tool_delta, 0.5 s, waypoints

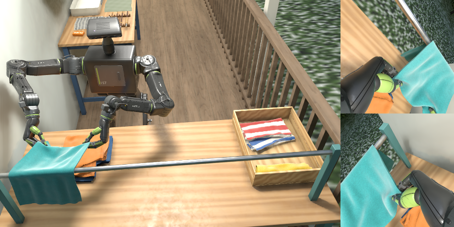R -602 1009 941, 72 51 -47, -69 46 -56, 0, tips 14 39 124, 22 49 125, 5 49 126, -13 47 122, -28 49 110. L -411 1014 952, -87 34 -35, -49 -61 63, 0, tips 15 -41 125, 22 -52 126, 5 -50 127, -13 -47 122, -28 -49 109. Base. Camera 2119, -2 66 75, 100 3 0

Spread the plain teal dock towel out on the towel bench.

R527452474506499506500t506539479i496478489m499487493r500500500l500500500 L526538459500501494500t506460477i496522489m500514492r500500500l500500500 B500500500
